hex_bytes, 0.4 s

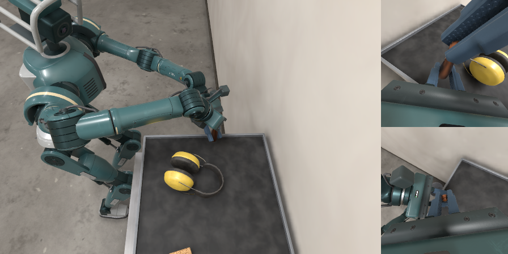R 91 687 573, 41 81 41, 69 1 -72, 15. L 90 770 567, 34 56 -75, -90 -2 -43, 23. Camera 838, 1 78 62, 100 -1 0

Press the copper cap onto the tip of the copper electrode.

800800800800800800FFF8028038057FE7F28079D3
